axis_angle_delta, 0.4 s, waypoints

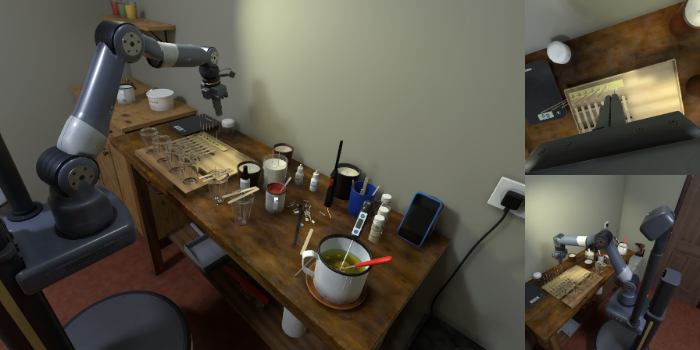R 643 116 176, 20 0 -98, 0 -100 0, 0. Base. Camera -57 -816 618, 61 58 -54, 71 -70 4

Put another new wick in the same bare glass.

position: -11.2 -7.4 5.8; rotation: -0.33 0.94 0.07 0.2
base: 0.0 0.0 0.0
